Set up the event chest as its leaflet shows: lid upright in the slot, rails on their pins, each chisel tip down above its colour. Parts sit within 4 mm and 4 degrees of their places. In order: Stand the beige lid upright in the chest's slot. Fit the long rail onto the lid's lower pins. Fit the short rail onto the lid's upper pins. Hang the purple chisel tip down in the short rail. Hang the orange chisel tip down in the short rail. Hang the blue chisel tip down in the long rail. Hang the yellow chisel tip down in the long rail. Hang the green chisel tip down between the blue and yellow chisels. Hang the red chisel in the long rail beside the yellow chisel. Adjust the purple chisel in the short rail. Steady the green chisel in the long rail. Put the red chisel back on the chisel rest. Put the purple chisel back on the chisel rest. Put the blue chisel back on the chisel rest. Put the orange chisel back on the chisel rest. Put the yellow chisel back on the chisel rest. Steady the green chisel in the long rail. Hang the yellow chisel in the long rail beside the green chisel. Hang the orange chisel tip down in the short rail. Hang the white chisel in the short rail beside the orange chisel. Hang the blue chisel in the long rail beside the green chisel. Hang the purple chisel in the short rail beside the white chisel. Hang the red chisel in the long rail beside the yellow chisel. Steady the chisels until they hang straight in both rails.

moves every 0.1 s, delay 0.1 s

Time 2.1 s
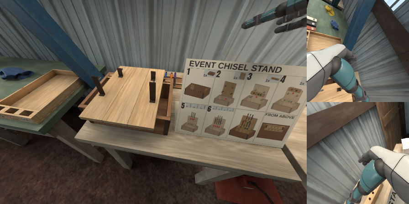C546 R589517351477552582597503524119t521486652i530630654m506630655e665488231 L445490353549541577586464464119t521514652i530370654m506370654e354522275 E491547

hold
R500498500 L500499500
R500495500e503504504 L500495500e504504506
R500490500e504501504 L500490499e507505510
R501486500e503492502 L501485499e509501510
R501482499e501483500 L501481499e509496509
R500477498e500477499 L500477499e509491508
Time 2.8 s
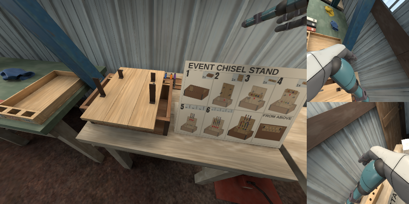C546 R589516351477552582597504524119t521486652i530630654m506630655e665490233 L445490354549541577586464464119t521514652i530370654m506370654e356526278 E491547

R499474499e499475498 L499474500e509489508
R499472500e498475497 L500472500501500500500e511488509
R500477500e499478498 L500477500e508489507
R501477500501500500500e499478498 L501478500e507487505
R501478500e500477498 L500478500e506485504
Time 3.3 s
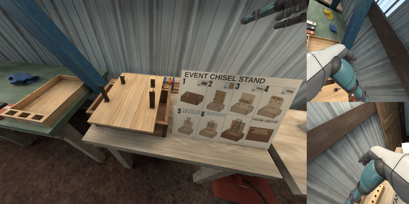C546 R589514354477552582597503524119t521486652i530630654m506630655e664489235 L445488356549541577586465464119t521514652i530370654m506370654e360531285 E491547

R500476500e499475498 L500476500e506483503
R500479500e499476499 L500479500e505484502
R500478500e499476498 L500478500e506484503
R500479500e499477498 L500478500e506484502
R500478500e499477498 L500478500e505484502
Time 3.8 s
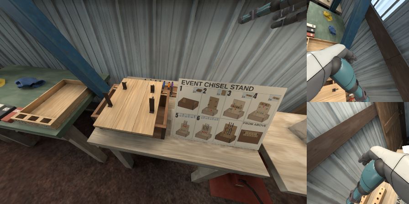C546 R588515357477552583597503524119t521486652i530630654m506630655e664489237 L444488359549540577586464464119t521514652i530370654m506370654e363535289 E491547

R500479499e499478498 L500479499e505484501
R500479499e499477498 L500479499e505485502
R500479499e499476498 L500479499e505484501
R500477500e499474498 L500477500e506483501
R500475500e499473497 L500475500e506481500
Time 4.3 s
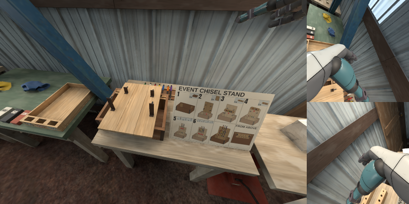C546 R588515359477552583597503524119t521486652i530630654m506630655e662488238 L444488361549540577586464463119t521514652i530370654m506370654e365538293 E491547

R500476500e499472497 L500476500501500500500e505481499
R500477499501500500500e499472497 L501477499e505482499
R500477499e498471496 L501477499e506482498
R501477499e498470496 L500476499e506481498
R501478499e498470497 L500478499e505482496
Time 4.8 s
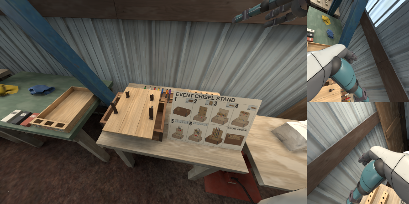C546 R587515363477551583597503525119t521486652i530630654m506630655e661487241 L443488365549540577586465463119t521514652i530370654m506370654e367542297 E491547

R500476499e498468496 L500476499e507481496
R500476500e497466496 L500477500e507482495
R500477500e496466496 L500478500e508483494
R500479500e496466496 L500479500e508484494
R500480500e495466496 L500480500e510486494
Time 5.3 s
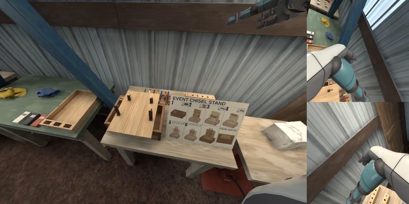C546 R586518370477551583597503525119t521486652i530630654m506630655e658485247 L442491372549540577586465463119t521514652i530370654m506370654e369547302 E491547

R500484501e494466497 L500485501e510490492
R500489501499500500500e494467499 L499490503499499500500e510493489
R500495502e494476501 L499496504e511499493
R500500503499500500500 L499501504e511506500
R500506503498500500500 L500508504499500500500e508511505
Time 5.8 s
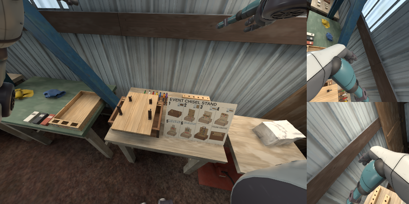C546 R584523382477551583597503525119t521486652i530630654m506630655e654481256 L440496384549540577586465464119t521514652i530370654m506370654e373555308 E491547

hold
hold
hold
hold
B499498504
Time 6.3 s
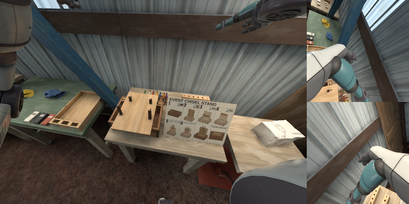C546 R584525383477553582597504524119t521486652i530630654m506630655e653481257 L440498385549541577586464464119t521514652i530370654m506370654e374558309 E491547

B496494515
B491488530
B487481545
B484475557
B482471567
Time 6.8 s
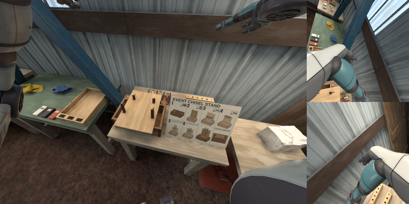C546 R584525383477553582597503524119t521486652i530630654m506630655e654481256 L440499385549541577586464464119t521514652i530370654m506370654e375558309 E491547

R502499498 B480469574
L501500501 B479467578
B479467578
B480468575
B482471569
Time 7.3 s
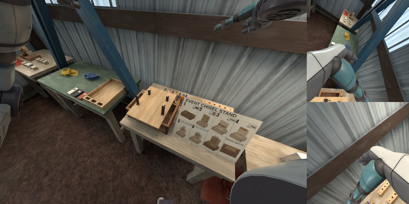C546 R584525383478553582597504524119t521486652i530630654m506630655e653480257 L440498385549541577586464464119t521514652i530370654m506370654e374558309 E491547

B484475559
B487480547
B490486533
B495493518
hold
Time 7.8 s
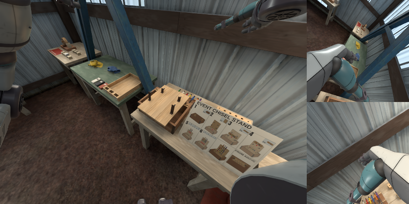C546 R584525383477552582597504524119t521486652i530630654m506630655e653480258 L440498385549541577586464464119t521514652i530370654m506370654e374558310 E491547

hold
hold
hold
hold
hold
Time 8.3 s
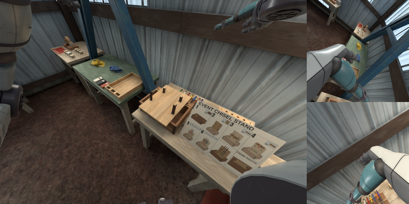C546 R584525382477552582597503524119t521486652i530630654m506630655e654481257 L440498385549541577586464464119t521514652i530370654m506370654e375558309 E491547

hold
hold
hold
E497500
E479497
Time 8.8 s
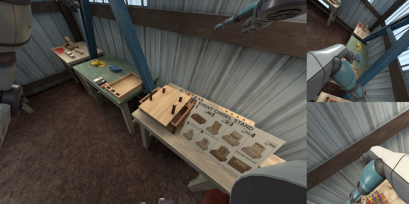C546 R584525382477552582597504525119t521486652i530630654m506630655e653481257 L440498385549541577586464464119t521514652i530370654m506370654e374558309 E491547

E450493
E423490
R500500500 L500500500 E414488
E429491
hold
